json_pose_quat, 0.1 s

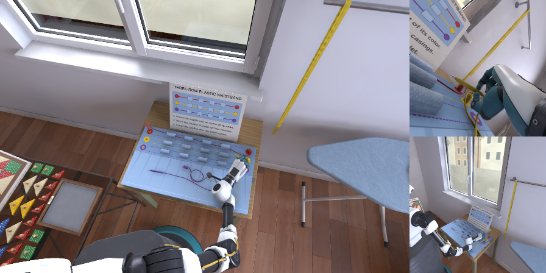R 420 -589 43, 43 -70 -58, 44 -40 81, 0, tips 18 35 106, 19 55 107, 7 46 62, -10 43 56, -22 42 51. Base. Camera 34 -293 1118, 47 -10 -88, -22 -98 -1
{"arm": {"position": [0.420, -0.589, 0.043], "rotation": [0.451, 0.832, 0.310, 0.089], "gripper": 0.000, "thumb": [0.018, 0.035, 0.106], "index": [0.019, 0.055, 0.107], "middle": [0.007, 0.046, 0.062], "ring": [-0.010, 0.043, 0.056], "little": [-0.022, 0.042, 0.051]}, "base": [0.000, 0.000, 0.000]}

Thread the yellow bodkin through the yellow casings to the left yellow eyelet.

{"arm": {"position": [0.419, -0.589, 0.042], "rotation": [0.447, 0.834, 0.311, 0.087], "thumb": [0.018, 0.039, 0.105], "index": [0.020, 0.048, 0.102]}}
